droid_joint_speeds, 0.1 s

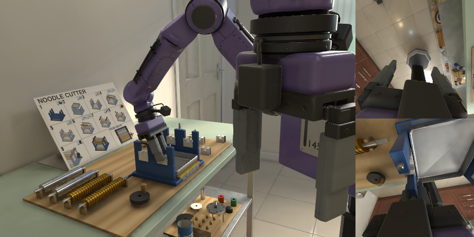R joints 144 4 -47 112 51 -76 14, 324 -455 100, -19 30 -93, -85 -53 0, 19. L joints 151 32 51 97 -8 -107 80, 461 158 318, 0 0 -100, 0 -100 0, 94. Torso joints 744. Base. Camera 673 349 456, -44 -86 -26, -89 46 -4

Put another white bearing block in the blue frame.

[0.00, 0.00, 0.00, 0.00, 0.00, 0.00, 0.00, 1.00, 0.00, 0.00, 0.00, 0.00, 0.00, 0.00, 0.00, 0.00, 0.000, 0.000, 0.000, 0.00]
